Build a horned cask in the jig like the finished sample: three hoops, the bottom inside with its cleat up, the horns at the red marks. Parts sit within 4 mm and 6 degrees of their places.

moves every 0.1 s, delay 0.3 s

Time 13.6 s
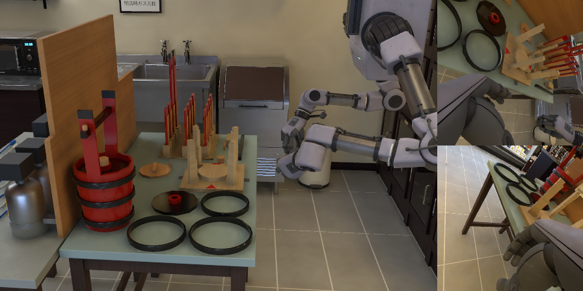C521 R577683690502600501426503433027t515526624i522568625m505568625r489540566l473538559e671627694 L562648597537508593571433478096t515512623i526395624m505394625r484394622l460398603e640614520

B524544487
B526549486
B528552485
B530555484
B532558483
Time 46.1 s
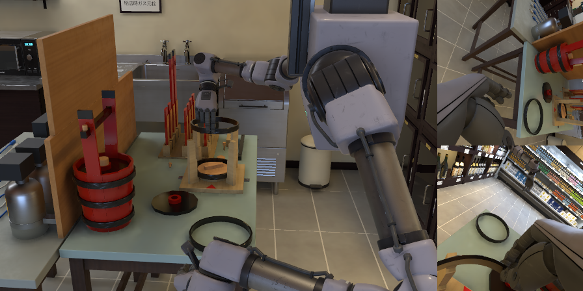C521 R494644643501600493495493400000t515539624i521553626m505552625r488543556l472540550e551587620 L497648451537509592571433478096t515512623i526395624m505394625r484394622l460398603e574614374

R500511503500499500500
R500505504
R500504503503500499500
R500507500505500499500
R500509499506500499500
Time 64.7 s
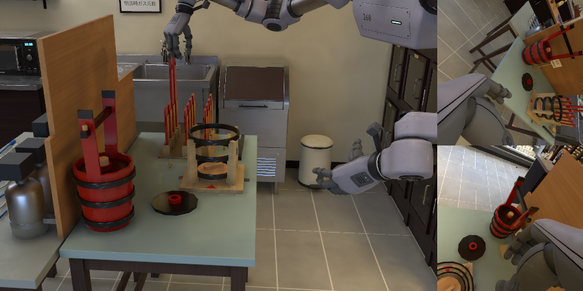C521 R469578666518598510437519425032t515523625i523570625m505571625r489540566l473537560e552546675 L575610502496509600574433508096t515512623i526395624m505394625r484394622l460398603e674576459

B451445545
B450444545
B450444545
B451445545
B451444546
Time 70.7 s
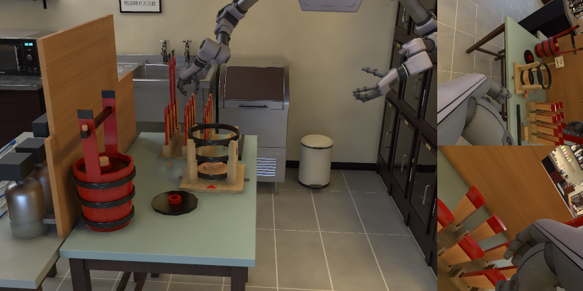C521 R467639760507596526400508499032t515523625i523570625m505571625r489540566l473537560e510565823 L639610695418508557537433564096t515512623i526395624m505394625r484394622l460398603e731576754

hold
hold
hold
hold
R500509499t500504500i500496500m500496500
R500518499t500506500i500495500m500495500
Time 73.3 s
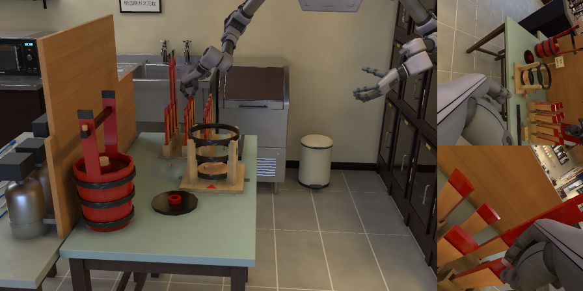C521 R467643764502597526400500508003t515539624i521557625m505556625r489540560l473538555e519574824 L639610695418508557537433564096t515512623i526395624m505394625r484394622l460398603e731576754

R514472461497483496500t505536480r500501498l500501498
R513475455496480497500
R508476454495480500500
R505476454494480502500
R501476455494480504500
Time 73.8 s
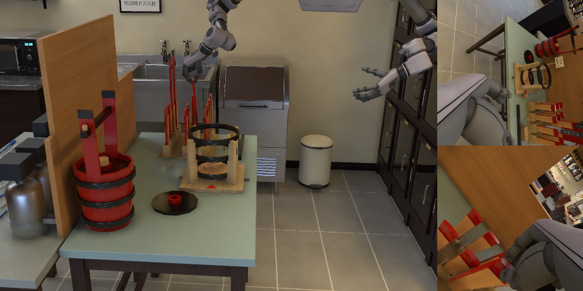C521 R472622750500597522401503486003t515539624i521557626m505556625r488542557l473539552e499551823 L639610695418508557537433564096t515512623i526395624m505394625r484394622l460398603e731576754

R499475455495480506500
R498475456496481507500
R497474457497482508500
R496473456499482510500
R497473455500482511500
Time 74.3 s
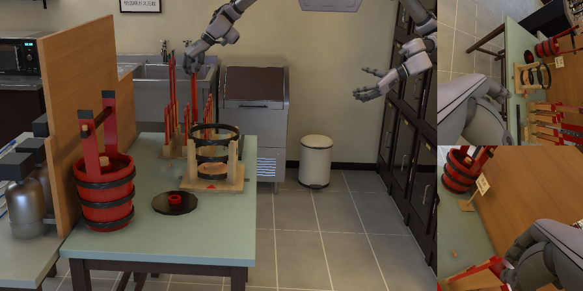C521 R473609724487599511414494450003t515539624i521557625m505556625r488542556l472539551e504565816 L639610695418508557537433564096t515512623i526395624m505394625r484394622l460398603e731576754

R499474455501483510500
R501475456502484509500
R503477455504484509500
R506478454505484508500
R510479454506483506500
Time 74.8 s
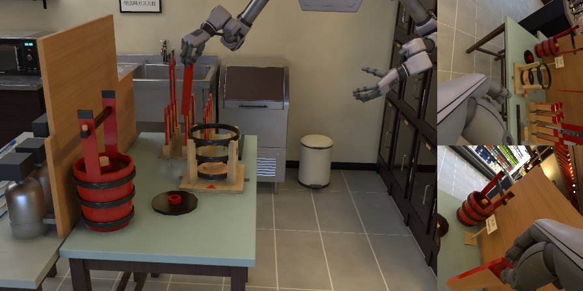C521 R472594700468595503437481425003t515539624i521557625m505556625r488542556l472539551e516584793 L639610695418508557537433564096t515512623i526395624m505394625r484394622l460398603e731576754

R514480454507482505500
R517482453507481504500
R520486455507480502500
R524488457508479500500
R528491459509478499500
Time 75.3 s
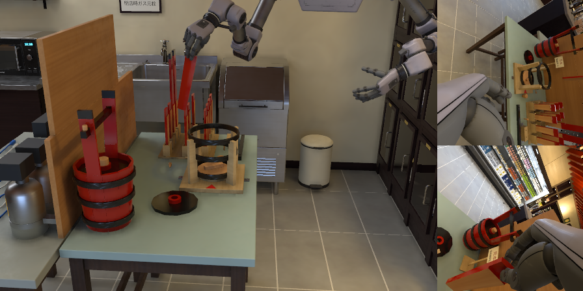C521 R477582674456590500467484407003t515539624i521557625m505556625r488542556l472539551e529590759 L639610695418508557537433564096t515512623i526395624m505394625r484394622l460398603e731576754

R532495460509476498500
R534500464509476496500
R535508470510476494500
R534519476511477492500
R529527484509481492500
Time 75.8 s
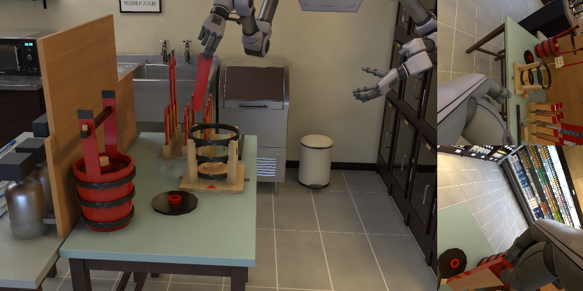C521 R493577651458591497509501400003t515539624i521557625m505556625r488542556l472539551e539581733 L639610695418508557537433564096t515512623i526395624m505394625r484394622l460398603e731576754

R519529493506488494500
R509523499503495496500
R503513500
hold
hold
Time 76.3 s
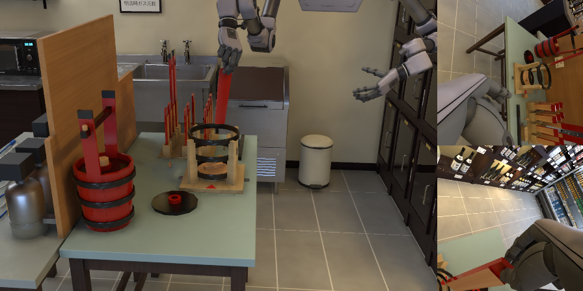C521 R508589642469595500542514410003t515539624i521557626m505556625r488542556l472539551e544576724 L639610695418508557537433564096t515512623i526395624m505394625r484394622l460398603e731576754

hold
R500502501500498499500
R499504501499496498500t506536480i498477489m500482490r500501500l500501499
R499505501499495497500
R499507501499496497500
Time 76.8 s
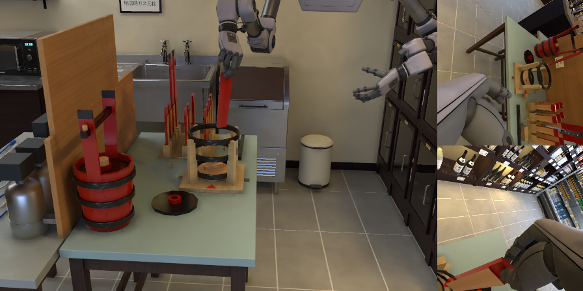C521 R508591642471596500543513411003t515539624i521557626m505556625r488542556l472539551e544577724 L639610695418508557537433564096t515512623i526395624m505394625r484394622l460398603e731576754

R499519502499498498500
R499533503
R499543505
R498550505
R498552505499500500500
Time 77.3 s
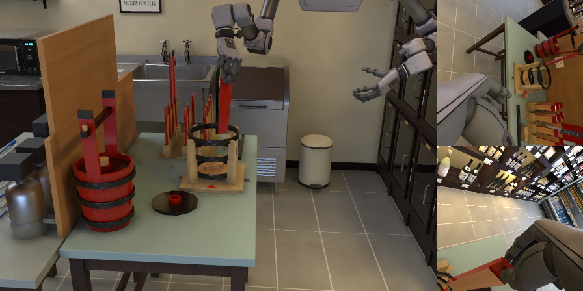C521 R508598642475597497549510413003t515539624i521557625m505556625r488543556l472540550e541578727 L639610695418508557537433564096t515512623i526395624m505394625r484394622l460398603e731576754

R498552504
R498547504
R498542504499500500500
R499531503498499500500
R500522502
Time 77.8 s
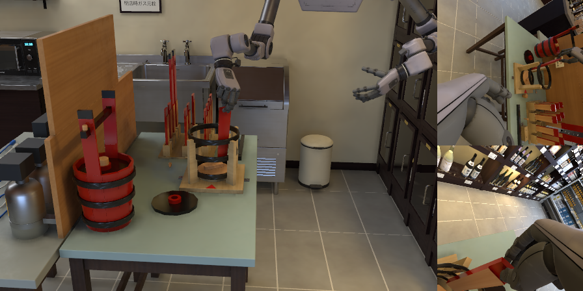C521 R507626645475597497549510413003t515539624i521557625m505556625r488543556l472540550e542584735 L639610695418509557537433564096t515512623i526395624m505394625r484394622l460398603e731576754

R500511501499500500500
R500504501498500499500
R499501501497500499500
R499501500
R500504500
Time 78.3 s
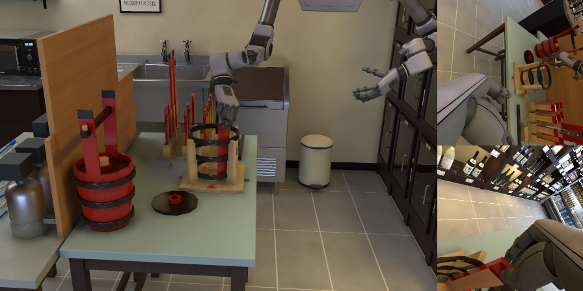C521 R506639646476597494550507414003t515539624i521557625m505556625r488543556l472540550e543586738 L639610695418508557537433564096t515512623i526395624m505394625r484394622l460398603e731576754

R500509501
R500514501501500500500
R500516501502500501500
R500514501
R500512501
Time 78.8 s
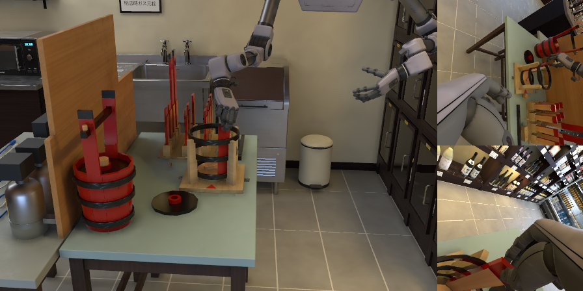C521 R506642646476597492550505413003t515539624i521557625m505556625r488543556l472540550e542587739 L639610695418508557537433564096t515512623i526395624m505394625r484394622l460398603e731576754

hold
R500501500
hold
hold
R500501499t503519492i499488495m500491496
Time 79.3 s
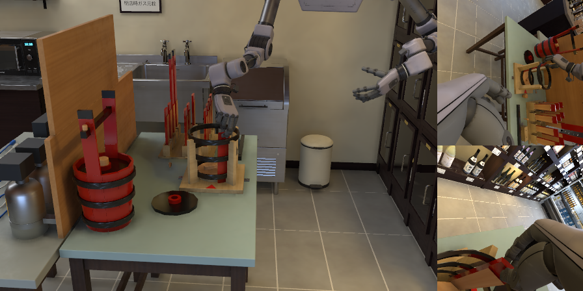C521 R506648647476597494550507414003t515539624i521557625m505556625r488543556l472540550e543586738 L639610695418508557537433564096t515512623i526395624m505394625r484394622l460398603e731576754

R500501498t500501500i500499500m500499500
R501501498t500499500i500501500m500501500
hold
R501500500t500500499i500501499m500501499
R501498499i500501500m500501500
R501488498t500496500i500505500m500505500
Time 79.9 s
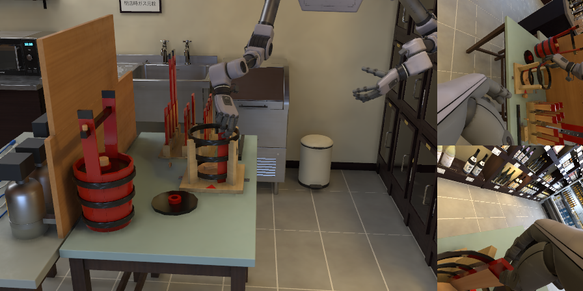C521 R506648646476597494550507414007t515536625i521558626m505558625r488543556l472540550e543586737 L639610695418508557537433564096t515512623i526395624m505394625r484394622l460398603e731576754

R500477498500501500500t500491500i501508500m500508500r500498505l500499504
R500474503500503500500t500487500i501510500m500511500r500497506l501497505
R500477510500506501500t500490500i501508500m500509500r500498508l501498506
R497485527499513502500t500495500m500505500l500499505
R495492542499520502500r500500504l500500504
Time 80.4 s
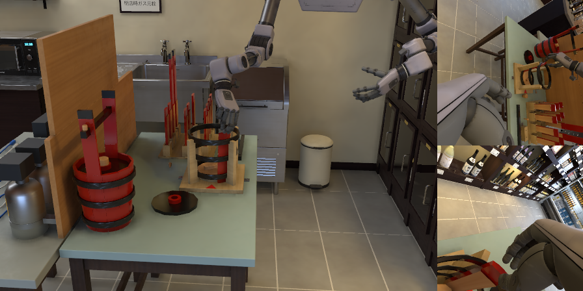C521 R507641646476597494549507413019t515530624i522565625m505564625r488542558l472539552e543586737 L639610695418508557537433564096t515512623i526395624m505394625r484394622l460398603e731576754

R495498552499524502500
R495499553499526503500
R494500554499526503500
R494501552499525503500
R493501552500525504500
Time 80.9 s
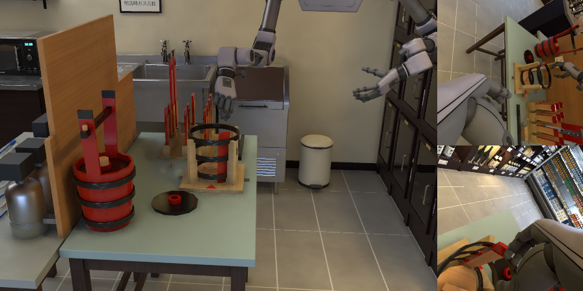C521 R504635665471596501518506402033t515523624i523571625m505571625r489540565l473538559e548595756 L639610695418509557537433564096t515512623i526395624m505394625r484394622l460398603e731576754

R494502553501525504500
R494502553501525503500
R493502552501525503500
R493502552501525504500
R493503553502525504500
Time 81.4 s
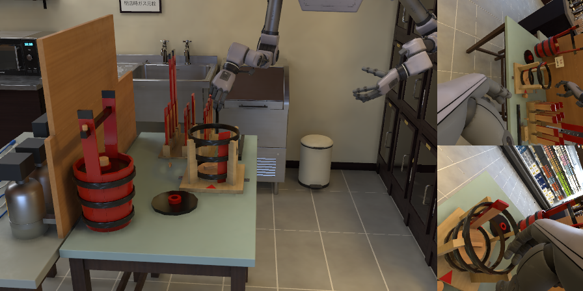C521 R501635695470594514470505405033t515523624i523571625m505571625r489540566l473538559e555600781 L639610695418509557537433564096t515512623i526395624m505394625r484394622l460398603e731576754

R493503552503525503500
R493503551502525503500
R493503553503525503500
R493504554503525503500
R492503552503525503500
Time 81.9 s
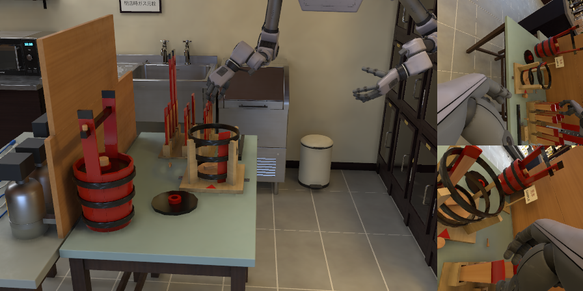C521 R497636724475592529430503429033t515523624i523571625m505571625r489540566l473538559e557598800 L639610695418509557537433564096t515512623i526395624m505394625r484394622l460398603e731576754

R492504552504525502500
R492504553504525502500
R492505554504526502500
R492505552504525501500
R492505550504524501500
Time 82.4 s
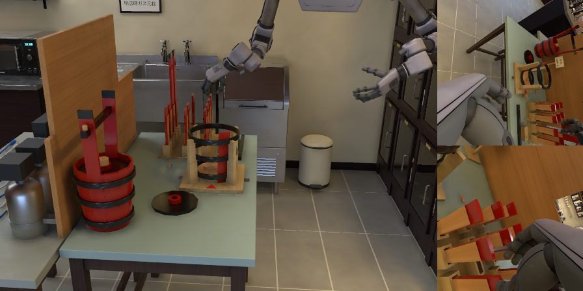C521 R493637753488590542405502469033t515523624i523571625m505571625r489540566l473538559e551592816 L639610695418509557537433564096t515512623i526395624m505394625r484394622l460398603e731576754

R493506544504521501500
R494507535503517500500
R496504519502509500500
R498501506501503500500
R501501500
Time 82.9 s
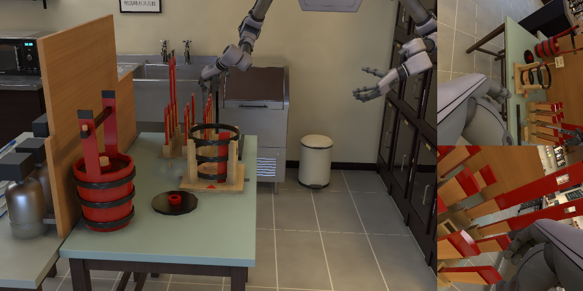C521 R490640780506587549401500512033t515523624i523571625m505571625r489540566l473538559e537580829 L639610695418508557537433564096t515512623i526395624m505394625r484394622l460398603e731576754

hold
R500501500500499500500t500502500i500498500m500499500
R501506499500495500500t500505500i499495500m500496500
R502512499500492500500i499495500
R503519499500493500500t500504500i499494500m500496500
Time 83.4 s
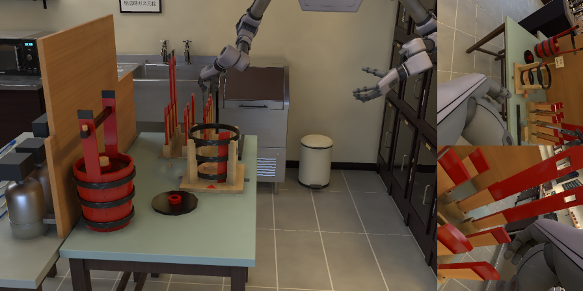C521 R489641783508587549402500517033t515523624i523571625m505571625r489540566l473538559e534578830 L639610695418508557537433564096t515512623i526395624m505394625r484394622l460398603e731576754

R501521499500496500500t500504500i499494500m500496500
R500513499i499494500m500496500
R500504500t500504500i499494500m500496500
Rt500504500i499494500m500495500
Rt500504500i499494499m500495500
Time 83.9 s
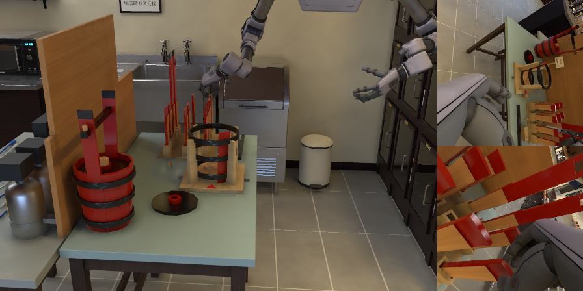C521 R490649782504586550400500508019t515529624i522563626m505565625r489540566l473538559e540581829 L639610695418509557537433564096t515512623i526395624m505394625r484394622l460398603e731576754

Rt500504500i499494499m500495500
Rt500502500m500495500
Rt500499500i500499500m500495500
Rm500495500
Rm500495500
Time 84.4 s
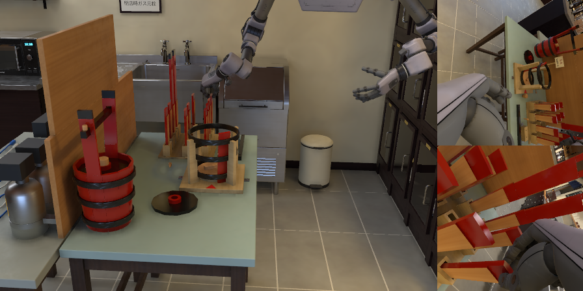C521 R490649782504587550400500508008t515533625i521555626m505558625r489540566l473538559e541582829 L639610695418508557537433564096t515512623i526395624m505394625r484394622l460398603e731576754

Rt501511497i500495498m500497498
Rt503527490i499488495m500492494r500500498l500500498
Rt505539481i498482491m500486490r500500497
Rt505539480i498480490m500483490l500500497
R500491500i498479490m500483490r500500497
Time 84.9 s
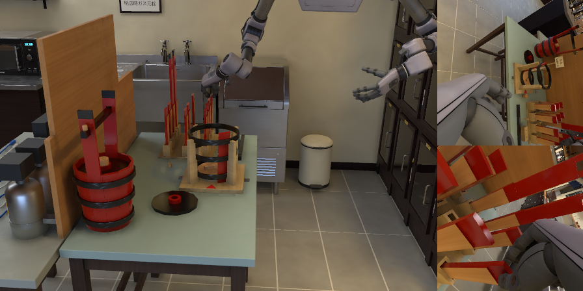C521 R490649782504587550400500508006t515533624i521554625m505553625r489540566l473538559e541582829 L639610695418508557537433564096t515512623i526395624m505394625r484394622l460398603e731576754

R500474500r500500497l500500498
R501463496500496500500l500500498
R504460490500490499500r500500497l500500498
R508467481501483498500
R512477472501476498500r500501497l500501498
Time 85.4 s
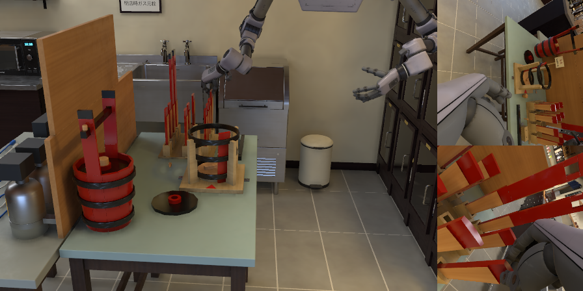C521 R490642782503587550400499507003t515536624i521554625m505554625r489540561l473538556e538579831 L639610695418508557537433564096t515512623i526395624m505394625r484394622l460398603e731576754

R515484467500472498500
R515485466500471499500
R514486466500471499500r500501499l500501498
R515487466501471499500
R514487466501471499500
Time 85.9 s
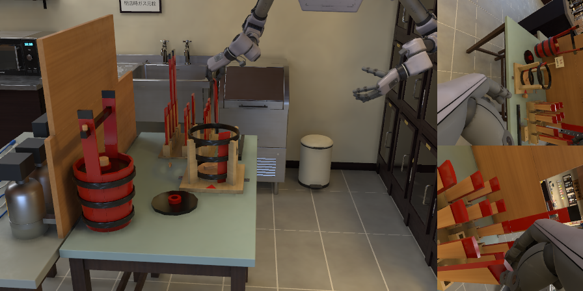C521 R495627769485586548406502467003t514536624i521554625m505554625r488541557l473538553e541578834 L639610695418508557537433564096t515512623i526395624m505394625r484394622l460398603e731576754

R514487465500470498500
R514488465500470498500
R514488465501471499500
R513488465501471499500
R513488466500471499500
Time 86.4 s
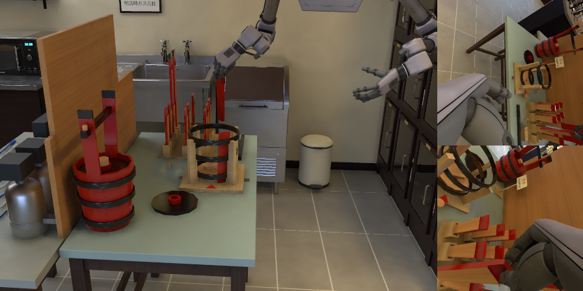C521 R502620750463586535438505422003t514536624i521554625m505554625r488542556l472539551e555585830 L639610695418508557537433564096t515512623i526395624m505394625r484394622l460398603e731576754

R512488466501471499500
R512489465501470499500
R512488464501470499500
R512488465501470499500
R511488464501470499500
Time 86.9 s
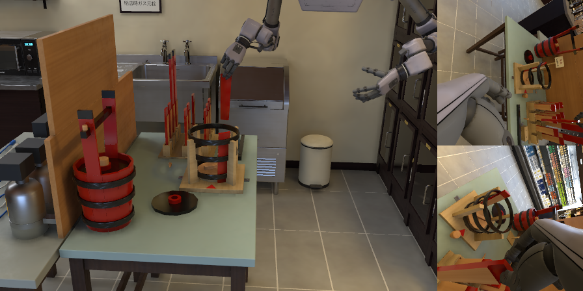C521 R509613730451586513488508401003t514536624i521554625m505554625r488542556l472539551e560590821 L639610695418508557537433564096t515512623i526395624m505394625r484394622l460398603e731576754

R510489465501470500500t506536481i498478489r500501499l500501500
R510489464501470500500
R510489465502471499500
R509488462501471500500
R510487458501470500500
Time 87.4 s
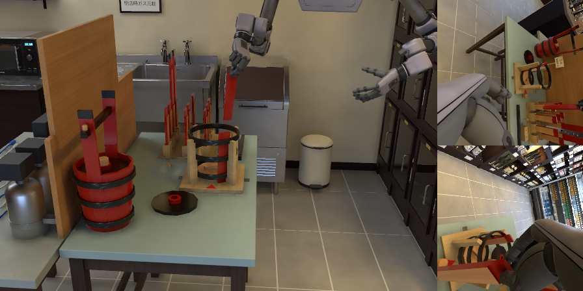C521 R515606710450585487543511410003t515536624i521554625m505554625r488543556l472540551e548594809 L639610695418508557537433564096t515512623i526395624m505394625r484394622l460398603e731576754

R510487455501477500500
R509486451500487500500
R510485448500494499500
R508485448
R505485446
